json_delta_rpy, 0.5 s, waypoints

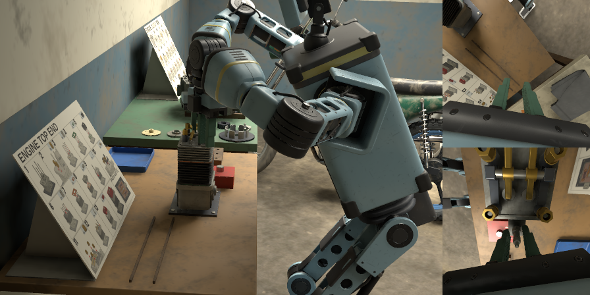R 441 -87 209, 0 0 -100, 97 26 0, 24. L 390 332 315, 0 0 -100, -55 83 0, 25. Base. Camera 292 1693 760, 4 -95 -32, -100 -6 3

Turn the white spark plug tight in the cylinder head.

{"right": {"position": {"x": 0.0, "y": 0.1, "z": -0.6}, "rotation": {"roll": 0.0, "pitch": 0.0, "yaw": 49.2}}, "left": {"position": {"x": 0.2, "y": 0.0, "z": -0.2}}, "base": {"forward": 0.1, "left": 0.0, "turn_left": 0.0}}
